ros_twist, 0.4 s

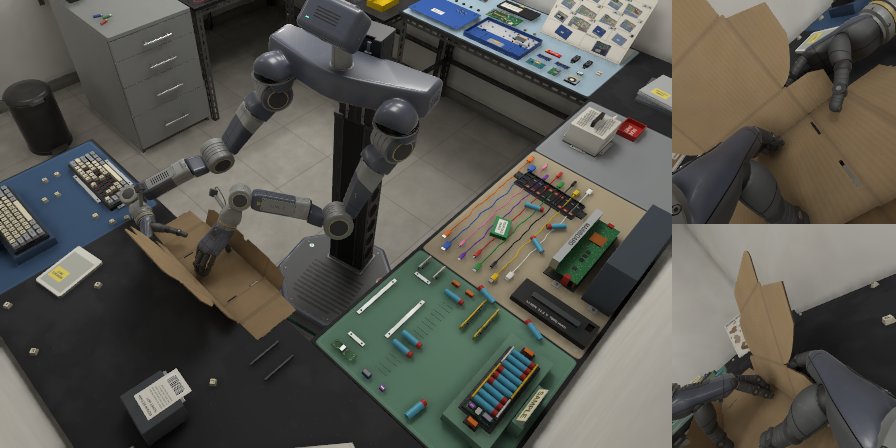R 549 -255 830, -26 93 -25, 96 28 4, 89, tips 15 -5 124, 20 99 125, 4 99 125, -12 100 122, -28 99 105. L 503 -149 796, 3 -1 -100, -98 22 -3, 96, tips 15 9 123, 21 -103 125, 4 -103 125, -13 -104 122, -28 -101 104. Base. Camera 1137 666 2075, -57 -34 -75, -54 84 3

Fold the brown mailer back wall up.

right_twist: {linear: {x: -0.025, y: 0.013, z: -0.021}, angular: {x: -0.20, y: -0.55, z: -0.20}}
right_gripper: {position: 0.086}
right_thumb: {thumb_x: 0.000, thumb_y: 0.000, thumb_z: 0.000}
right_index: {index_x: 0.003, index_y: 0.000, index_z: 0.001}
right_middle: {middle_x: 0.000, middle_y: 0.000, middle_z: 0.000}
right_ring: {ring_x: 0.000, ring_y: 0.000, ring_z: 0.000}
right_little: {little_x: 0.000, little_y: 0.000, little_z: 0.000}
left_twist: {linear: {x: 0.000, y: 0.000, z: 0.000}, angular: {x: 0.00, y: 0.00, z: 0.00}}
left_gripper: {position: 0.082}
left_thumb: {thumb_x: 0.000, thumb_y: 0.000, thumb_z: 0.000}
left_index: {index_x: 0.000, index_y: 0.000, index_z: 0.000}
left_middle: {middle_x: 0.000, middle_y: 0.000, middle_z: 0.000}
left_ring: {ring_x: 0.000, ring_y: 0.000, ring_z: 0.000}
left_little: {little_x: 0.000, little_y: 0.000, little_z: 0.000}
cmd_vel: {linear: {x: 0.000, y: 0.000}, angular: {z: 0.000}}
